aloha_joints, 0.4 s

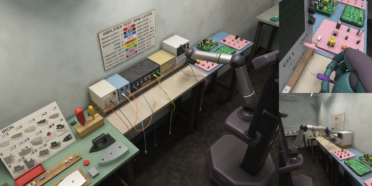R joints -11 27 1 70 -39 71 120, 658 12 904, 41 9 -91, 2 -100 -9, 0, tips 17 35 106, 19 55 108, 7 45 62, -10 43 56, -22 42 51. Torso joints 415. Base. Camera -464 1393 2113, 60 -46 -65, -65 -76 -6
[-0.198, 0.473, 0.022, 1.230, -0.684, 1.245, 2.087, 0.00, 0.017, 0.035, 0.106, 0.019, 0.055, 0.108, 0.007, 0.045, 0.062, -0.010, 0.043, 0.056, -0.022, 0.042, 0.051, 0.415, 0.000, 0.000, 0.000]

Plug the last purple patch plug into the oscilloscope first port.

[-0.192, 0.497, 0.026, 1.189, -0.675, 1.277, 2.068, 0.00, 0.018, 0.041, 0.104, 0.020, 0.049, 0.104, 0.007, 0.044, 0.063, -0.011, 0.043, 0.056, -0.021, 0.041, 0.051, 0.415, 0.000, 0.000, 0.000]
